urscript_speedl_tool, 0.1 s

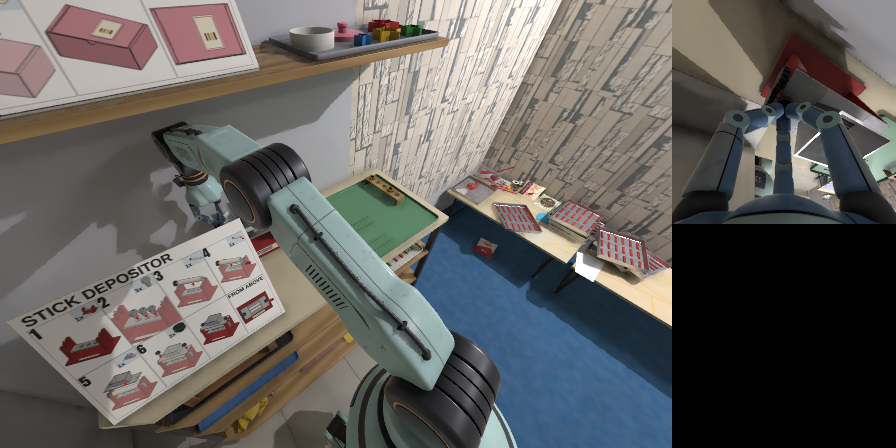R -353 529 519, 3 100 0, 82 -2 58, 3, tips 0 -10 147, 7 6 147, -9 4 147. Base. Camera 1542, 0 73 69, 100 0 0

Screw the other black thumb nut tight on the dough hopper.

speedl(in_tool([-0.003, 0.006, -0.013, 0.00, -0.05, -1.81]), a=5)
rq_move(240)
set_thumb([0.000, 0.000, 0.000])
set_index([0.000, 0.000, 0.000])
set_middle([0.000, 0.000, 0.000])
set_base([0.000, 0.000, 0.00])
